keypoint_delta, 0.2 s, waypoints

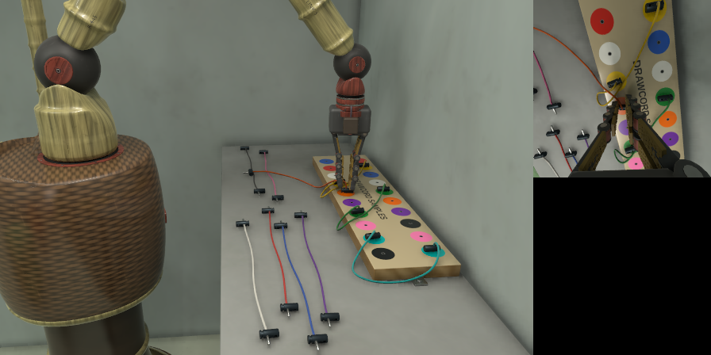R 192 418 1020, 2 100 -1, 100 -2 -9, 13. Base. Camera 475, 0 37 93, 100 0 0

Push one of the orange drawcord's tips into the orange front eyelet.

R502501500500501501500501501 B500500500
